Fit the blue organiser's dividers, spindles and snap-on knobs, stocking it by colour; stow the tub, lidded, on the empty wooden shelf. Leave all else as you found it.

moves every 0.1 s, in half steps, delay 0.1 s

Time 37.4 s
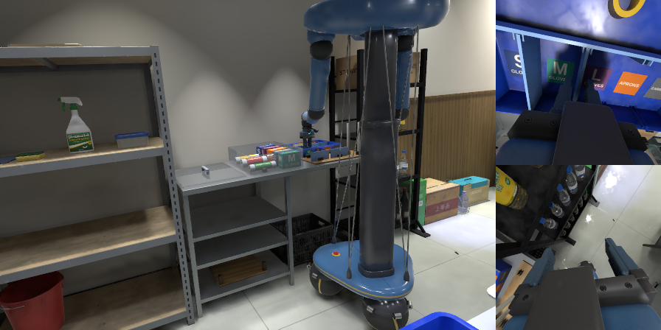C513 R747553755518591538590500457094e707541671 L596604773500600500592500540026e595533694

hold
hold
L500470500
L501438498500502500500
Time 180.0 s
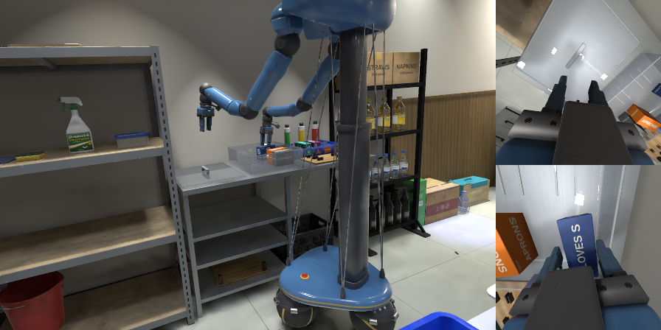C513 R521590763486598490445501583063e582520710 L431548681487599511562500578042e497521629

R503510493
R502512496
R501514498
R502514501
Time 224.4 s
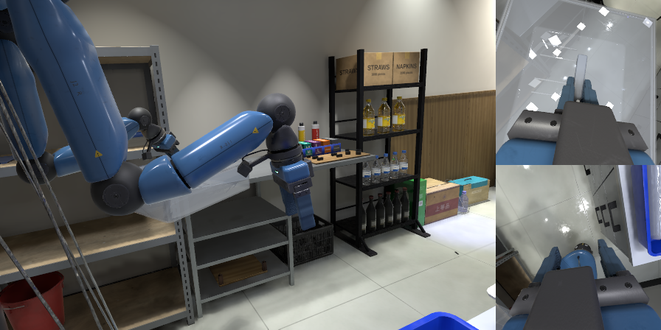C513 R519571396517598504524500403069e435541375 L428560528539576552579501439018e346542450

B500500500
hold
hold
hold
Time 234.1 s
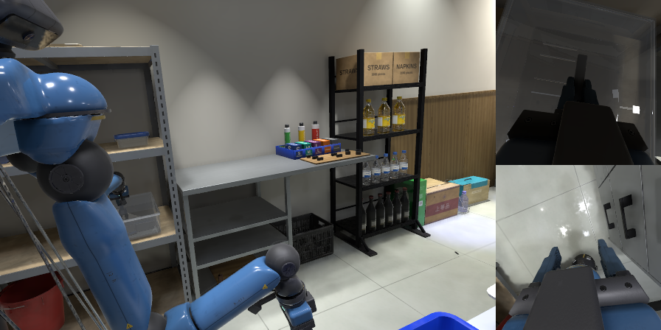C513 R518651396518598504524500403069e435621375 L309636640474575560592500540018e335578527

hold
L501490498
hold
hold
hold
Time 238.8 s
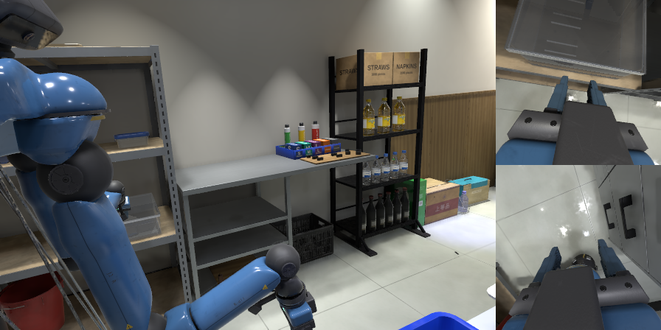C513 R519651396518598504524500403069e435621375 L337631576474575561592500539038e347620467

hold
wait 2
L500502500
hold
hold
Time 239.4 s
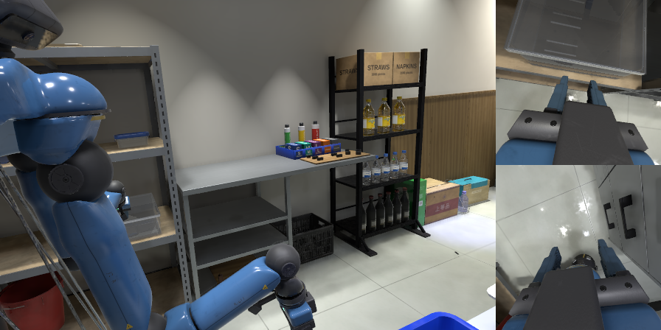C513 R519651396518598504524500403069e435621375 L337631576474575561592500539038e347620467

hold
hold
hold
hold
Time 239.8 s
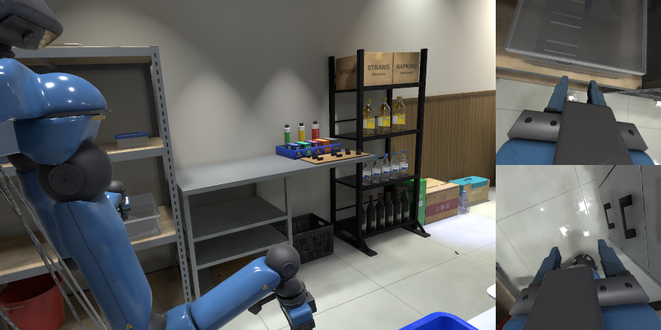C513 R519651396518598504524500403069e435621375 L337631576474575560592500539038e347620467

hold
hold
hold
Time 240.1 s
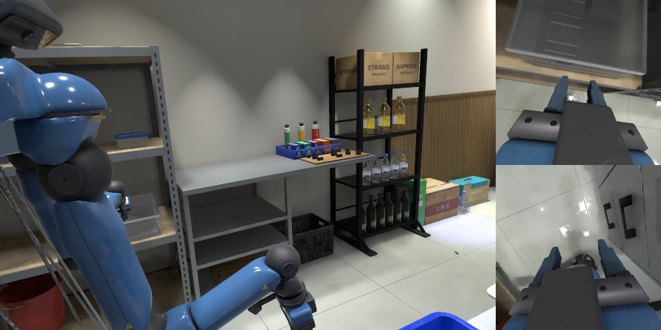C513 R519651396518598504524500403069e435621375 L337631576474575560592500539038e347620467

hold
hold
hold
hold
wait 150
done
